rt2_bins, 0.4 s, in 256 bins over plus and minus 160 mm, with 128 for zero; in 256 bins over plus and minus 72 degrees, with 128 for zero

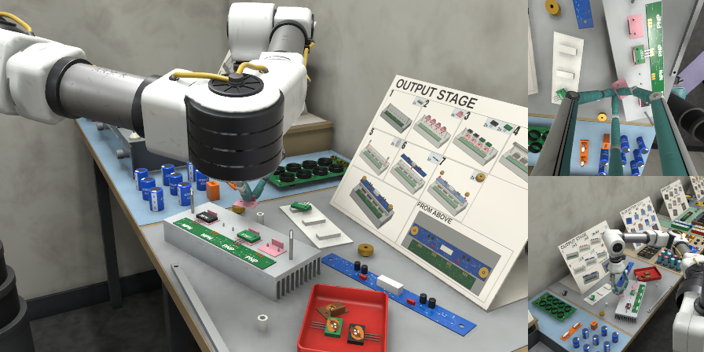R 441 -282 869, -5 -4 -100, -85 53 2, 2, tips 0 -8 199, 8 4 200, -6 2 199. Base. Camera -59 -1003 1246, 55 75 -36, 80 -59 0

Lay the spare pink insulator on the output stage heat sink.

0 101 119 117 127 127 107 255 128 128 128 128 128 128 128 128 128 128 128 128
